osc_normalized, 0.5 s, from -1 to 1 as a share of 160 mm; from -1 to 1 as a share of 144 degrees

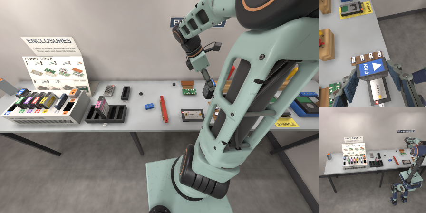R 398 -194 300, -16 -56 -81, -98 15 9, 65. Base. Head -9 53. Camera -7 123 689, 60 -9 -79, -15 -99 0

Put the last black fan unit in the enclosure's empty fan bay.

[0.000, 0.000, 0.000, 0.000, 0.000, 0.000, 0.20, 0.021, 0.119, 0.000, 0.000, 0.000]
